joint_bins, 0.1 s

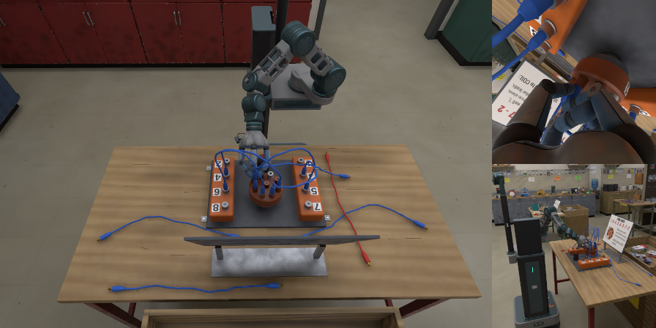R joints 70 85 36 104 -46 8 -131, -209 -567 152, -1 -79 -62, 100 -5 5, 9, tips 0 -11 157, -15 0 130, 0 17 157, 23 0 97. Torso joints 570. Base. Camera -253 -1186 990, 1 62 -78, 100 -2 0

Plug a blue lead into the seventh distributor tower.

127 129 125 129 127 130 129 0 128 128 128 128 128 128 128 128 128 128 128 128 128 128 128 128
